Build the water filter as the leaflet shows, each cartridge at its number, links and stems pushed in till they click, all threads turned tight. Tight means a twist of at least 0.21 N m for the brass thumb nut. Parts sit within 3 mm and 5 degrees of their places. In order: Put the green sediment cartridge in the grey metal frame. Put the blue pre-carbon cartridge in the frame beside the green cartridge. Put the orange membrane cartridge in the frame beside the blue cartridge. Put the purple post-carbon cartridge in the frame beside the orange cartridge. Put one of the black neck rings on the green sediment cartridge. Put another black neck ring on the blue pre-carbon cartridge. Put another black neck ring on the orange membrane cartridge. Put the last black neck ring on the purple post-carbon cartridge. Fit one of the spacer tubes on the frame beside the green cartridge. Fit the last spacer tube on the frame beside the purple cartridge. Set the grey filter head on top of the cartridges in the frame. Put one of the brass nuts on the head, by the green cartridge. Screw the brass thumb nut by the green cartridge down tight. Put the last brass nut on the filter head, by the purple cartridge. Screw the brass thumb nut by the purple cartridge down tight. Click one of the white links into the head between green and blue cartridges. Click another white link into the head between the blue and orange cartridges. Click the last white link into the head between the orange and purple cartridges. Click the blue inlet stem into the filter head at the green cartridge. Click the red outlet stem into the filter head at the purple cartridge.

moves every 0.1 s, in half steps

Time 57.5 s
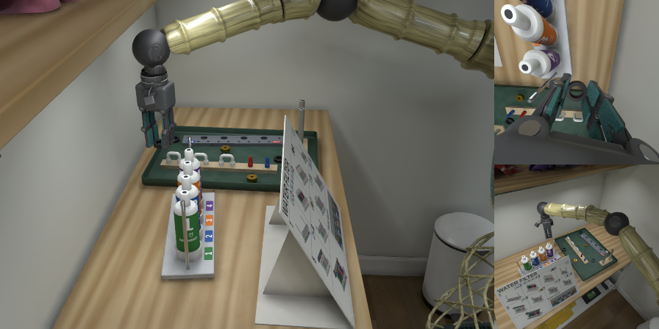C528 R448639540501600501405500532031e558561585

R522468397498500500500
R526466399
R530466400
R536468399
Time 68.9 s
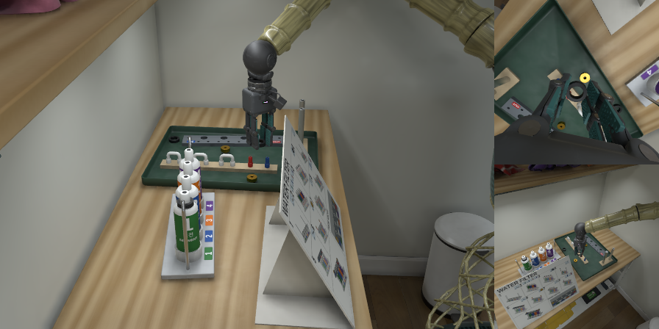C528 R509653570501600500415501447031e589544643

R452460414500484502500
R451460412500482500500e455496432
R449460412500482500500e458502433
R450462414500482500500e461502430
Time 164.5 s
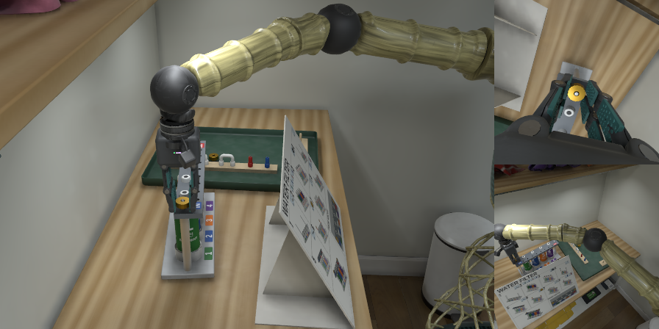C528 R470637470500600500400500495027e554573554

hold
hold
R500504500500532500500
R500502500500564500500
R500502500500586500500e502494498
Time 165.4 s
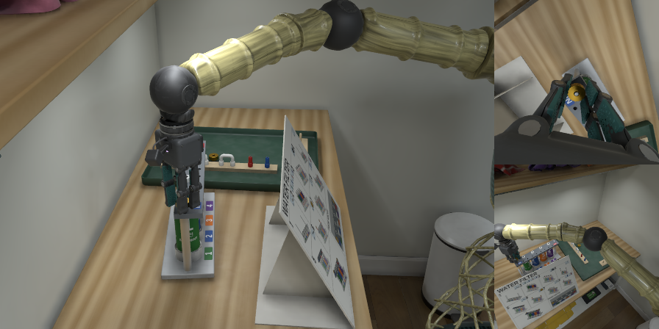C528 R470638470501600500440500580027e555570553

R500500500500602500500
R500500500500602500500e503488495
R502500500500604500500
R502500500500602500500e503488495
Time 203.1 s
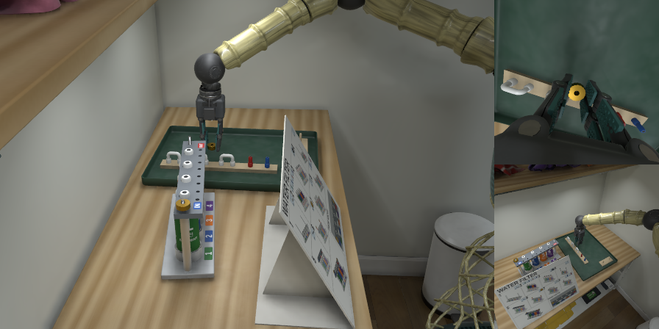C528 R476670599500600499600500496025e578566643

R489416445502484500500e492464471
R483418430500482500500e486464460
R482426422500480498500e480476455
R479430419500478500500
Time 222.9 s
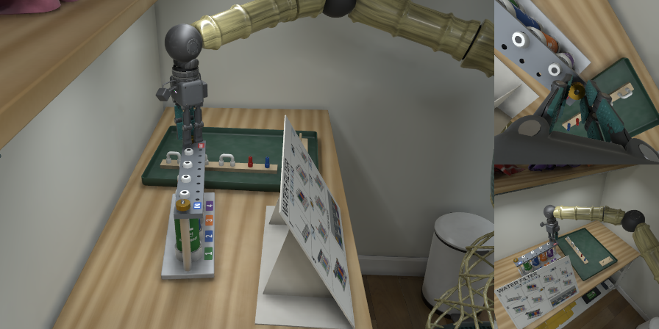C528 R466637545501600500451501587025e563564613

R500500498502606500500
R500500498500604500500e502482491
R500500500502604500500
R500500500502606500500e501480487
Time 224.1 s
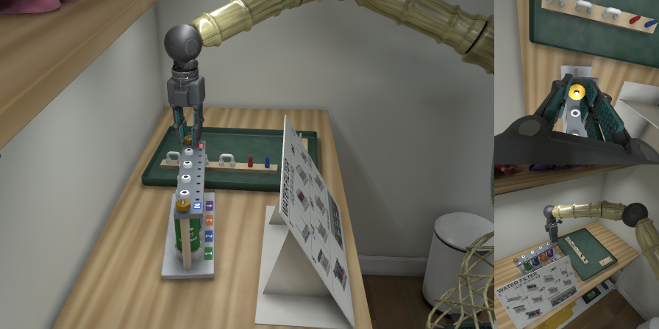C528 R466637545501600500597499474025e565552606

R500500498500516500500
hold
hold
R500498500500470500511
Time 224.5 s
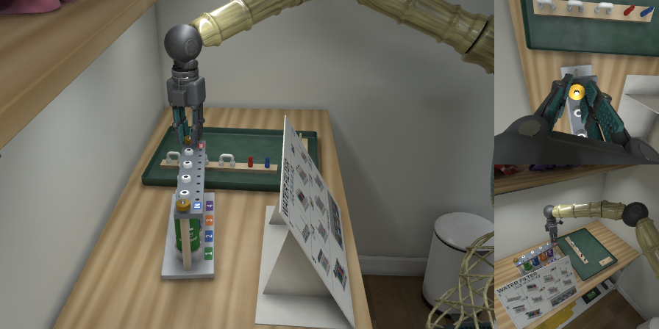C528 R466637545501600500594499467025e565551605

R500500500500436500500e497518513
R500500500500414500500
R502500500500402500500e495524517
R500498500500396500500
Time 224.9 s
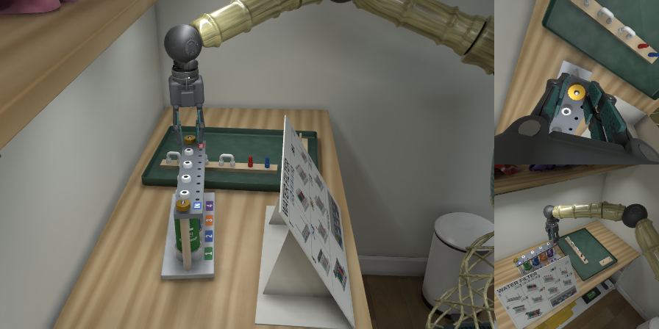C528 R466637544501600500597499526036e565555608

R500500500500396500500e495526515
R502500498500396498500
R500500500500396498500e497524513
R500498500498394500500
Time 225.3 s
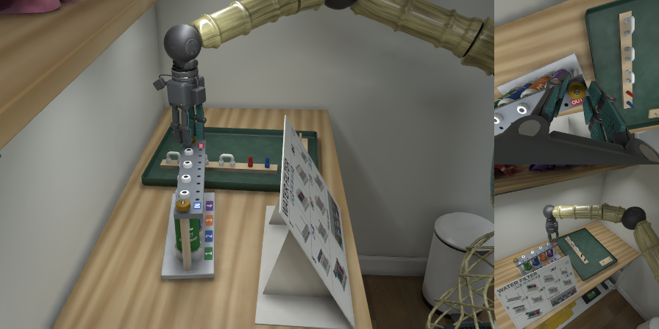C528 R466637544501600500551499586036e564560611

R502502500498394500500e497522513
R502500498500396500500
R500500498500394500500e498522509
R500498500500394500500
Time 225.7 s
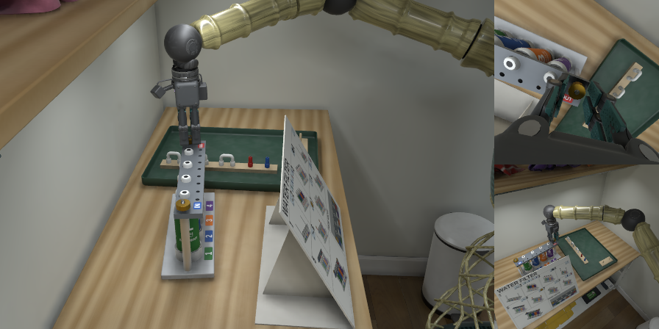C528 R466637544501600500475500597036e563564613

R500500500500394500500e498520509
R500498500498396500500
R502502500498394500500e498520511
R500500498500394500500
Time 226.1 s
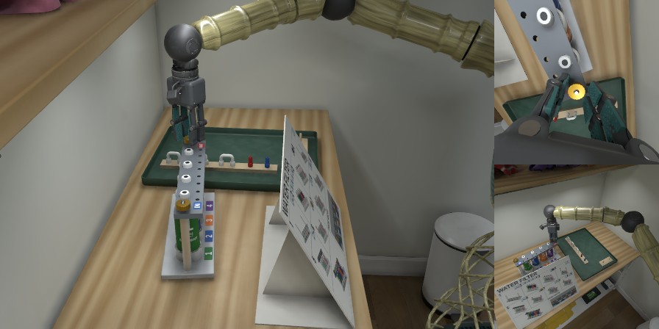C528 R466637545501600500413501550036e563568615

R500500498500396500500e496518503
R502498498500396500500
R502500500500396500500e500518508
R500498500498396500500
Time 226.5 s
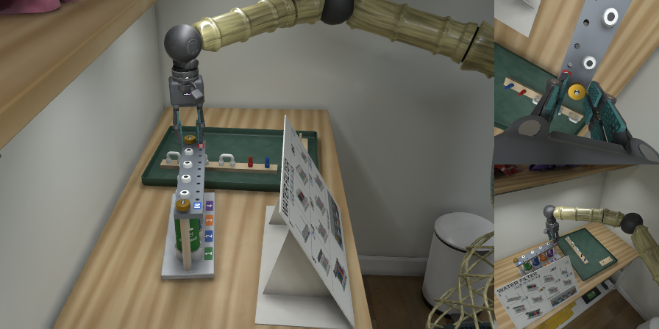C528 R466637544501600500403501475036e562571615

R500500500498396500500e499516506
R500500500500408500500
R502500500500430500464
R500498498500486500500e500504502
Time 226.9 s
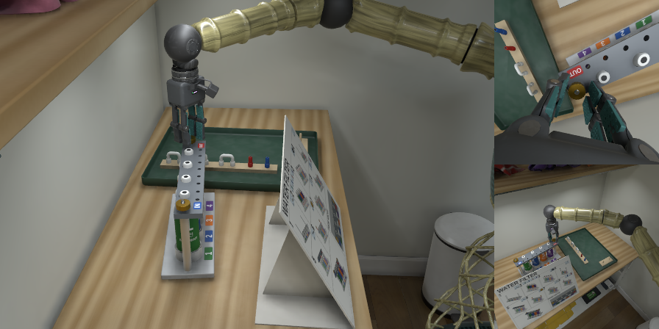C528 R466637545501600500440501420032e562573616

R502500498500544500500
R500500500500582500500e502492500
R500500500500600500500
R500500500502606500500e501490496
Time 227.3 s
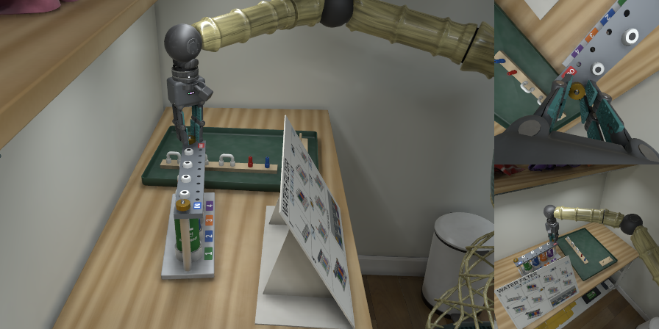C528 R466637545501600499413501450025e562572616

R500500500502606500500
R500500498502604500500e503484493
R500500498502606500500
R500500500502606500500e500484492
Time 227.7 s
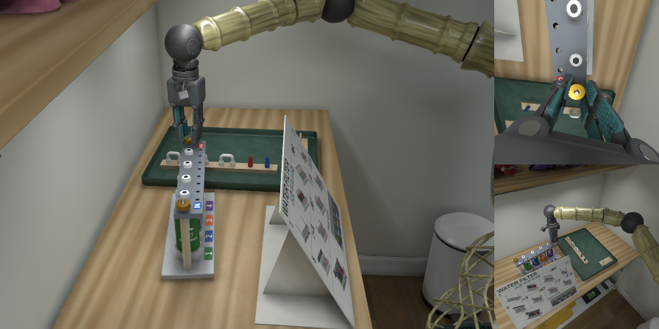C528 R466637545501600500407501537025e563568615

R500500500502604500500
R500500500502606500500e503486493
R500500500500606500500
R500500500500604500500e503484495
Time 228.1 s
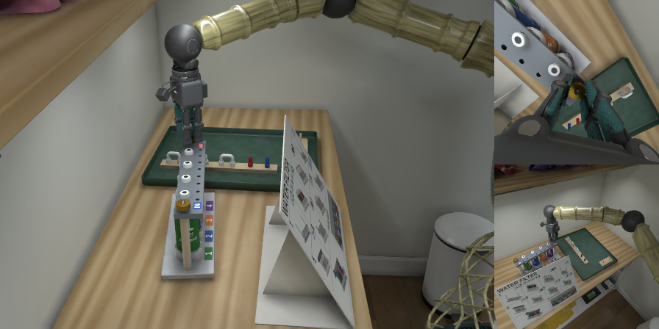C528 R466637545501600500460501592025e563565613

R500500500502606500500
R500500500502606500500e502482489
R500500498502604500500
R500500500502606500500e501480487
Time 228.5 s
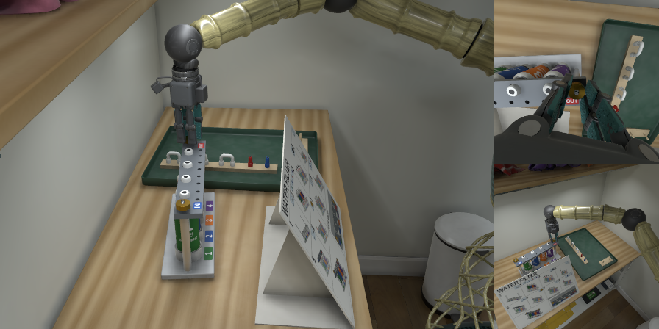C528 R466637545501600500536500593025e564561612

R502500498502604500500
R500500500502604500500e503480487
R500500500502606500500
R500500500502606498500e503480483
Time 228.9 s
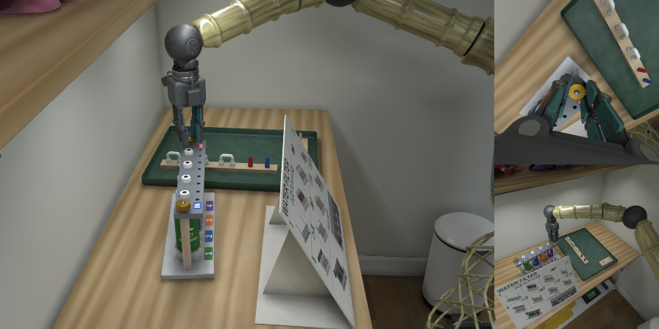C528 R466637545501600500587500549025e565556609

R500500498502604498500
R500500498502592500500e503482485
R500500498502570500511
R500500500500514500500
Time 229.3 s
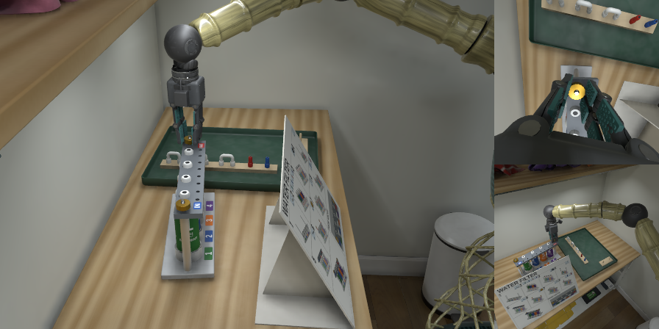C528 R466637545501600500597499475029e565552606

R502500500500456500500
R502500500500416500500e497520515
R500498500500400500500
R498500500498396500500e495526517
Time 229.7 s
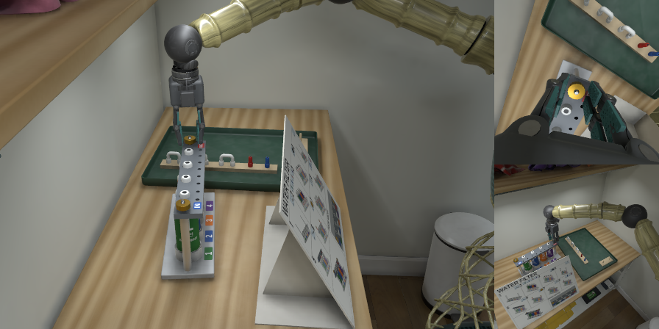C528 R466637545501600500597499525036e565555608

R502500498498394500500
R502500500500394500500e497526515
R500498500500394500500
R500500500500394500500e496522511
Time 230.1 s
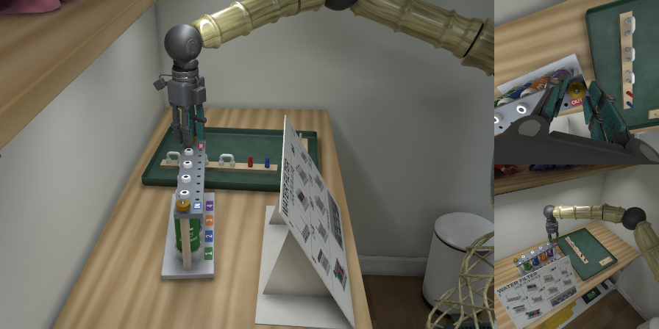C528 R466637545501600500550499587036e564560611

R500500498500396500500
R500500500500396500500e496522509
R502500498498394500500
R500502500498396500500e498520511
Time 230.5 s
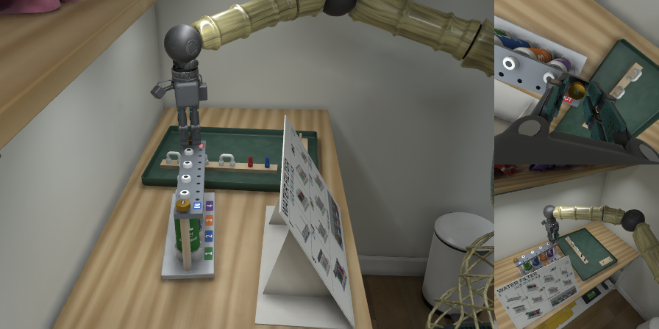C528 R466637545501600500484500599036e563565613

R500498500500396500500
R500498500500394500500e497520507
R502500498500394500500
R500502500500394500500e497520507
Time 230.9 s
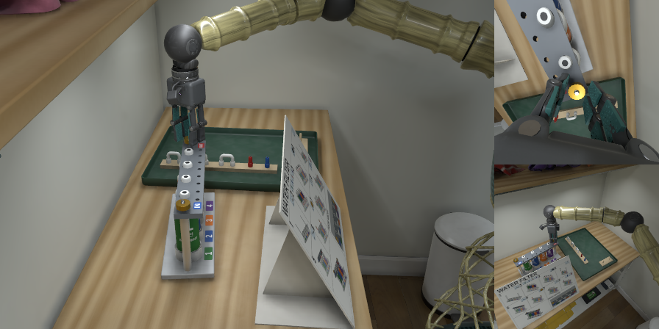C528 R466637544501600500419501559036e563568614

R500498500498394500500
R502500498498396500500e497518507
R502500498500394500500
R502500498500396500500e499516504
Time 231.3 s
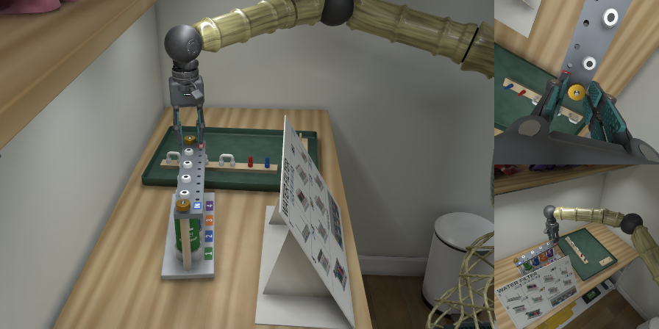C528 R466637544501600500403501474036e562572615

R500498500498396500500
R500500500498408500500e499514506
R500500500500426500500
R500500500500456500500
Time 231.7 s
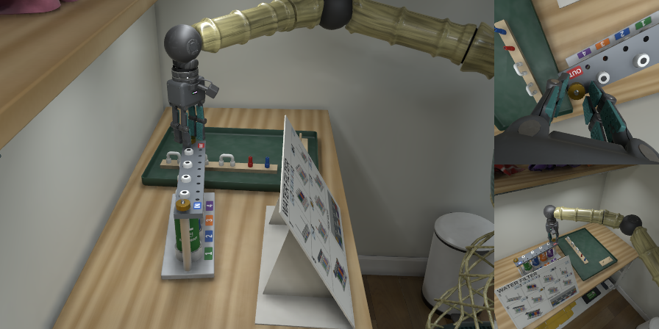C528 R466637545501600500441501419036e562574616

hold
R502498500
hold
R500500498500506502464
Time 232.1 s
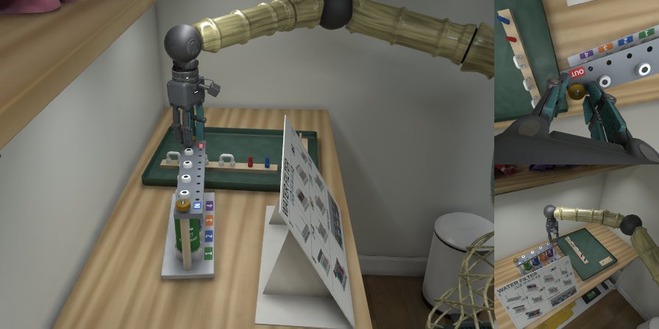C528 R466637545501600500446500416036e562574616

R500500498500530502500e500500500
R500498500500560500500
R500498500500584500500e499492496
R500498500502598500500
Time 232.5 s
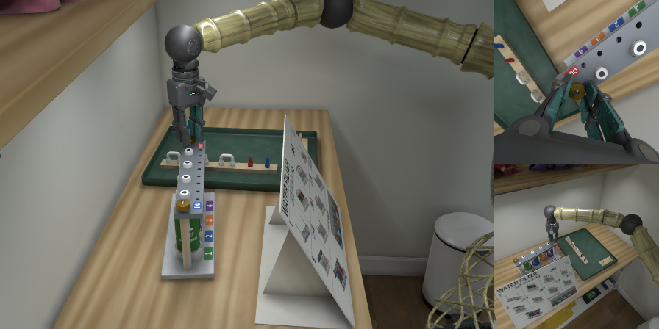C528 R466638545501600500418500442025e562573616

R502498500502606500500e501488496
R502498500502606500500
R502498500500606500500e499486494
R502498500500606500500
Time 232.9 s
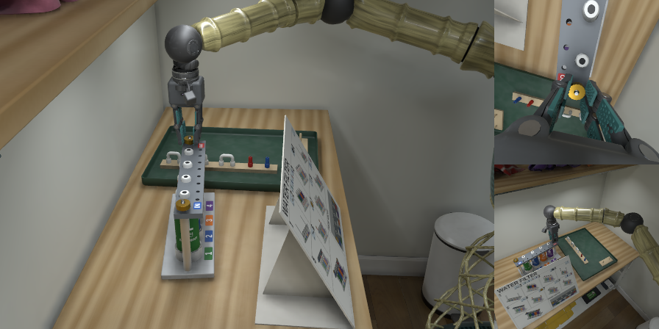C528 R466638545501600500400501508025e562570615

R502498498502606498500e500486490
R502498498502606498500
R502498498500606500500e501486494
R502498500500604500500
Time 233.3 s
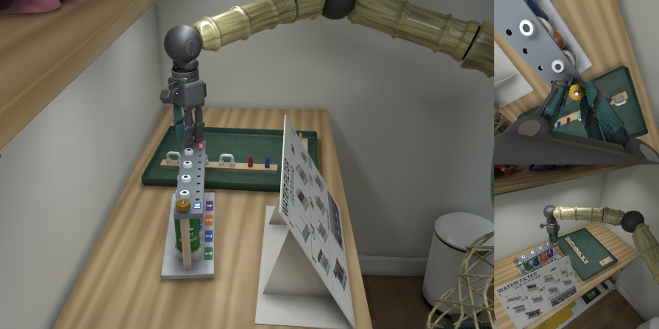C528 R466638545501600500444501583025e563566614

R502498500502604500500e503484493
R502498500502604498500
R502498500500606498500e500482490
R502498500502608500500
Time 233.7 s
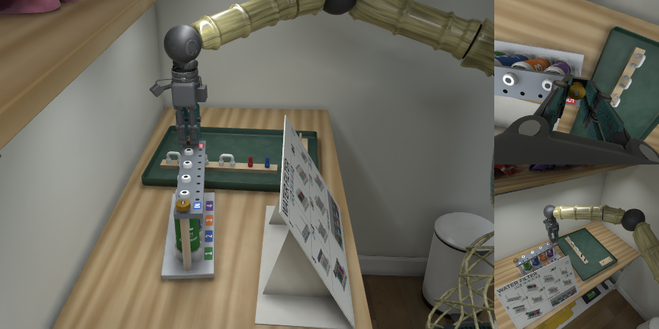C528 R466638545501600499518500598025e563563612

R502498500502606500500e504480491
R502498498502606500500
R502498498502606500500e503480487
R502498498502604500500
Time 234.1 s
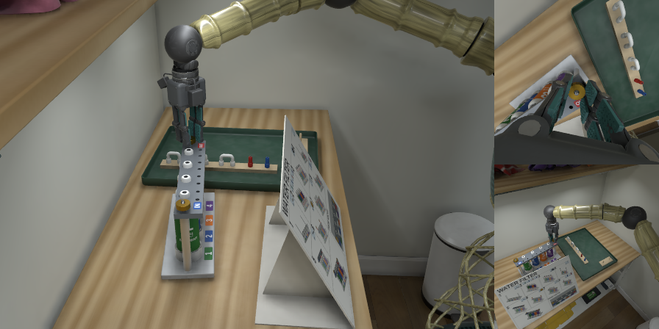C528 R466638545501600499583500556025e564558610

R502498500502606498500e503478485
R500498500502602498500
R500498500502594498500e505480485
R502498498500572500511
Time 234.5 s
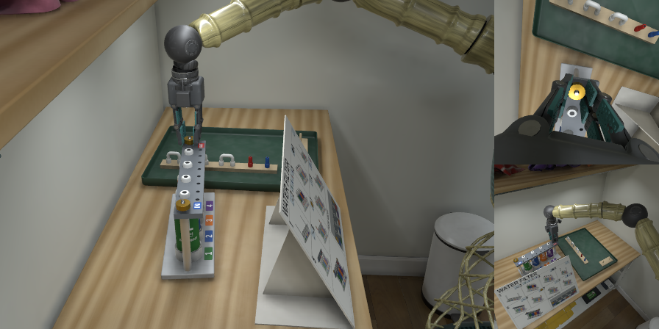C528 R466638545501600499599499484025e565553607

R502498500500514500500
R500498500500456500500e495514507
R500500500500418500500
R500502500500402500500e495524513
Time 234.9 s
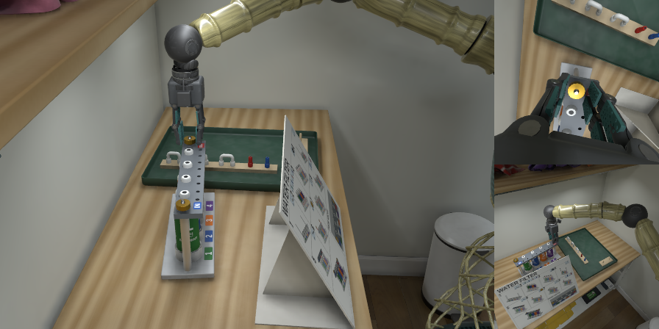C528 R466638545501600499600499504036e565554608

R500500498500396500500
R500500500500394500500e495526513
R500500500500396500500
R500500500500396500500e497524513
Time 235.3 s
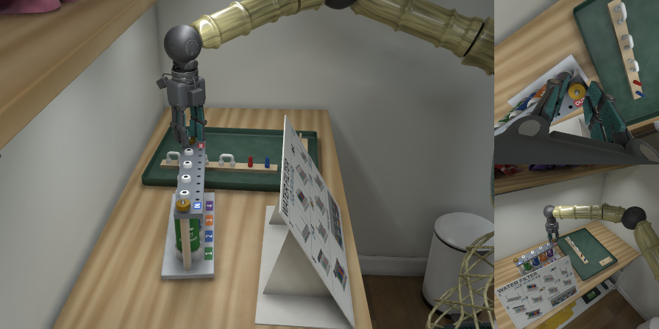C528 R466638545501600500568499573036e564559610

R502500500500396500500
R502500498498396500500e499522513
R502498498498394500500
R500500500500396500500e495522507
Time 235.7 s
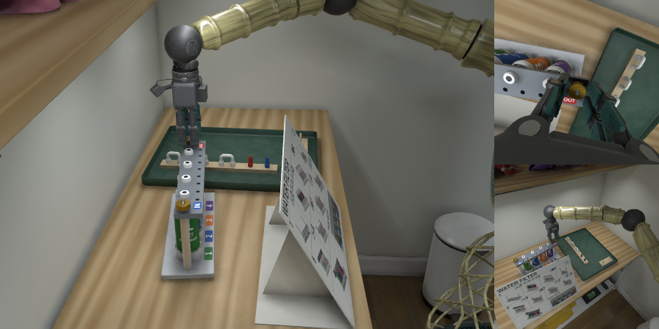C528 R466638544501600500496501600036e563564613

R500500500500396500500
R500502500500396500500e497520507
R500500500500396500500
R502500500498396500500e498518509
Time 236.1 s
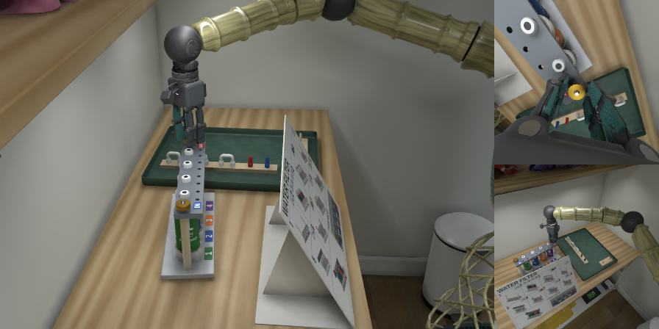C528 R466638545502600500427501568036e563568614

R502498498498396500500
R502500500500396500500e497518507
R500500498500396500500
R500500498498396500500e499516506
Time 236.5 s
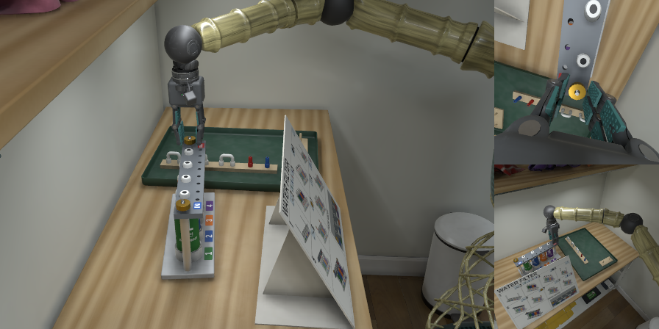C528 R466638545501600500400501497036e562571615

R500498498498396500500
R500500500500396502500e499514504
R500500500500408502500
R502500500500430500464
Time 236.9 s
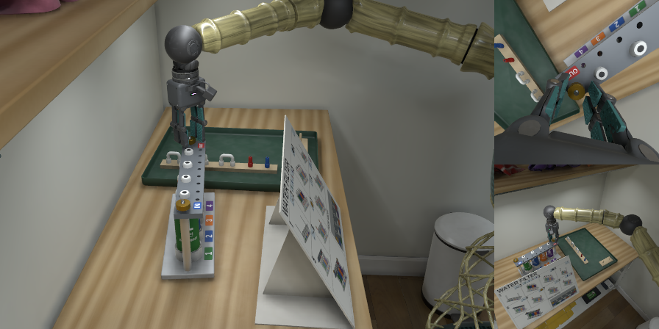C528 R466638544501600500429501430036e562574616

R500498500500486500500e500504502
R500498500500544500500
R502500500500582500500e500492498
R502500500500596500500
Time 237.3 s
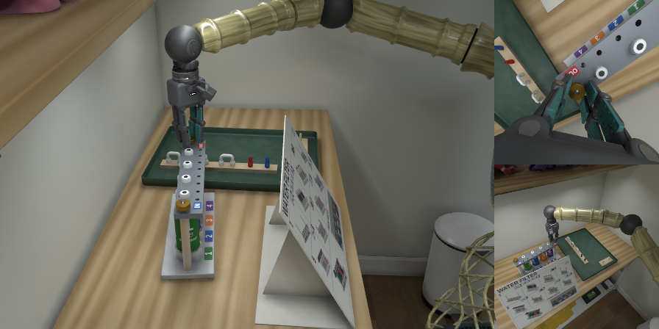C528 R466638545501600500417500444026e562573616

R502500500500602500500e499490496
R502500500502602500500
R502500498502602498500e500488492
R502500498502604498500
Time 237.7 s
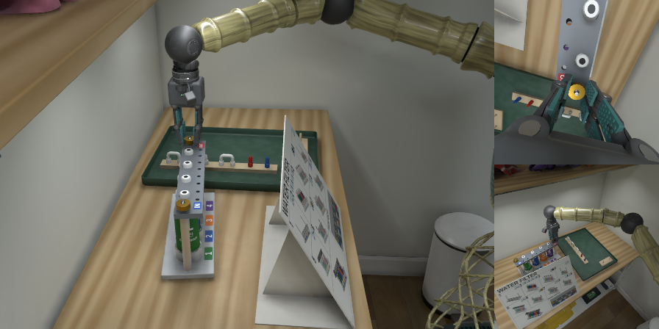C528 R466638545501600500402501517026e562570615

R502500498502602500500e501488494
R502500500502604500500
R502500500500602500500e501484494
R502500500500602500500
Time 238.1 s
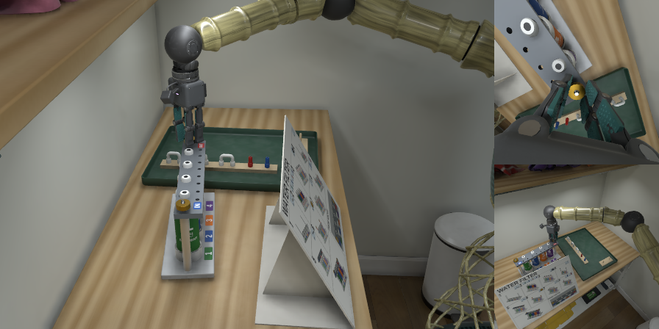C528 R466638545501600500441500581026e563567614

R502500500500602498500e503484493
R502500500500600498500e501488494
R502500500502588498500
R502500500502572500500e501490494
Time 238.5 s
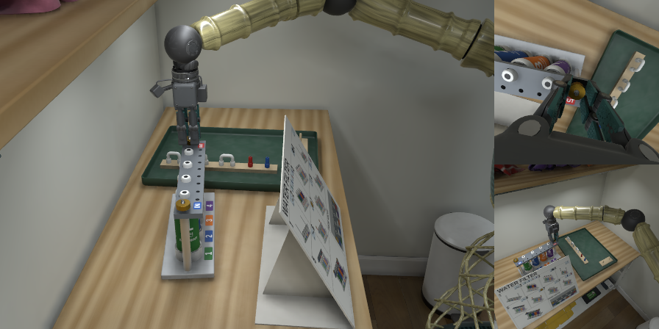C528 R466638545501600500502500600026e563563612

R502500498500564500500
R502500500500564500500
R502500500500564500500e501488494
R502500500502564500500
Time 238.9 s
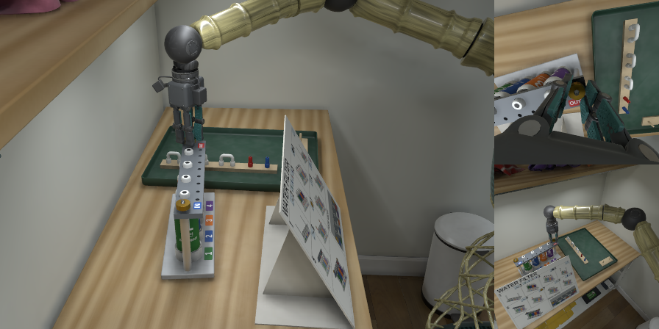C528 R466638545501600500554500584026e564561611

R502500498502562500500
R502500498502560498500e500490490
R502500500500546498500
R502498500500532500500
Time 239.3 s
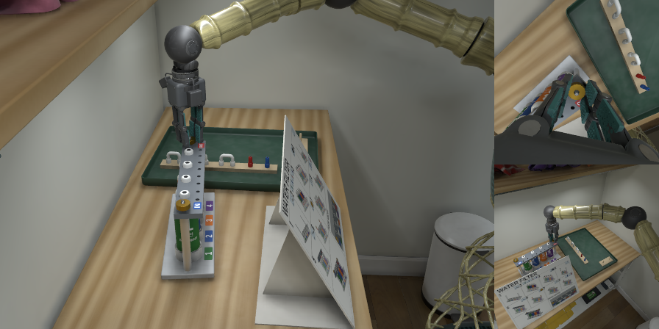C528 R466638545501600499583499555026e564558610

R500500500500490500500
hold
hold
hold
hold
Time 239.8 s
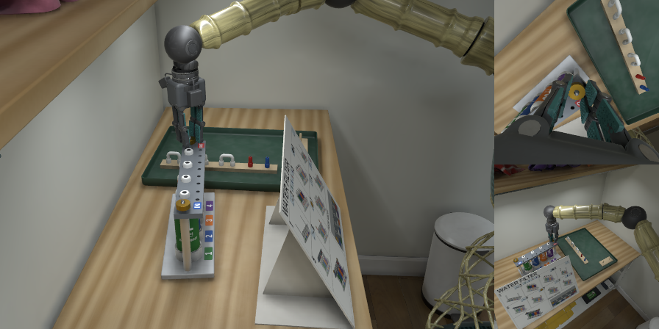C528 R466638545501600499581499558025e564558610

R500500500500514500500
R500500500500526500500e500498498
R500500498500522500500
hold
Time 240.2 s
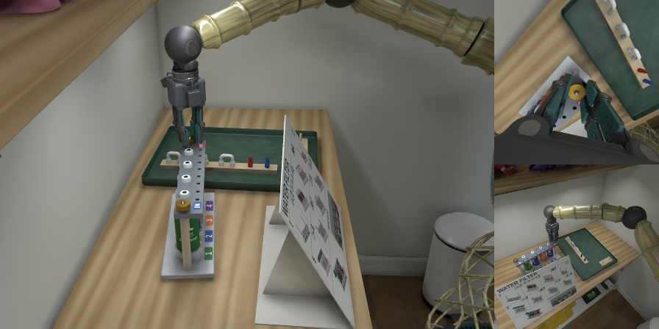C528 R466638545501600499586499550025e564558610

hold
R500500500500504500515
hold
hold
